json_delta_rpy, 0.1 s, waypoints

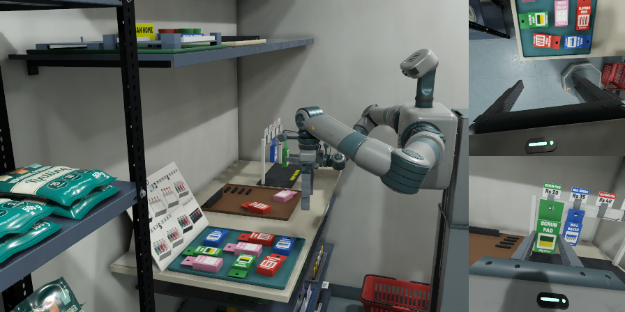R 620 -451 147, 100 -8 1, -8 -100 0, 57. L 443 459 268, 0 0 -100, 0 -100 0, 128. Base. Camera 333 1854 788, 23 -94 -26, -97 -24 -2

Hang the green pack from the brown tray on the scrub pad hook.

{"right": {"position": {"x": 35.3, "y": -1.6, "z": -3.1}, "rotation": {"roll": -0.3, "pitch": 0.7, "yaw": -0.1}, "grip": 0.43}, "left": {"position": {"x": 0.7, "y": 0.1, "z": -0.3}}, "base": {"forward": -0.1, "left": 0.2, "turn_left": 0.0}}
